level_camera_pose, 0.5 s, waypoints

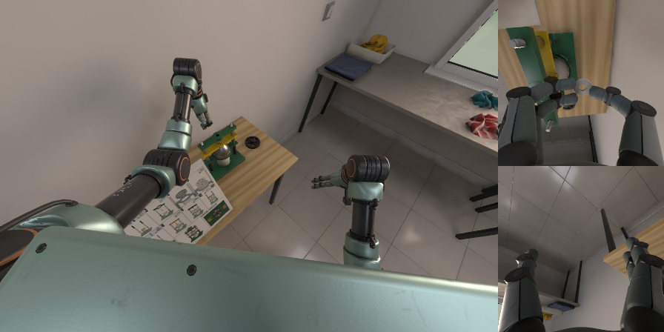R 328 580 276, 15 96 26, -98 12 13, 126, tips 0 -75 146, 12 74 147, -12 74 147. L -201 521 548, -3 100 4, -59 -5 81, 16, tips 0 20 130, 12 -15 131, -12 -11 130. Base. Camera 773, 0 85 53, 100 0 0
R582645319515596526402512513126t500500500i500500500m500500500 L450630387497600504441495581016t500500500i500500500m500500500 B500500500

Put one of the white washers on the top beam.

L476628390497600505441494581001t500497498i500504498
